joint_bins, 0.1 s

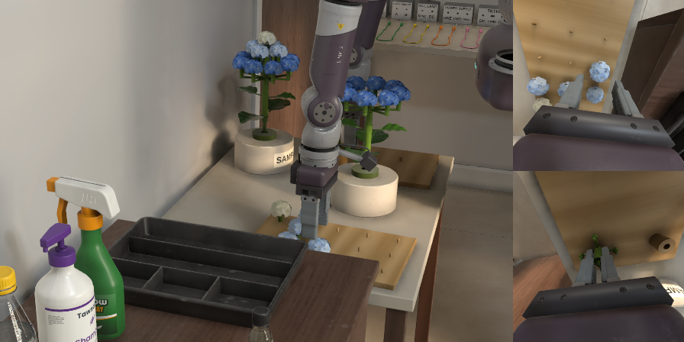R joints 14 61 32 73 0 14 -13, 442 -282 759, -1 0 -100, 1 100 0, 15. L joints 20 47 40 85 2 7 -25, 390 304 802, 1 0 -100, 6 100 0, 54. Torso joints 784. Base. Camera 88 1640 1446, 28 -89 -37, -95 -30 2

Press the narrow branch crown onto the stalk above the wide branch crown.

128 121 129 133 128 129 128 0 128 128 128 128 128 128 128 145 128 128 128 128
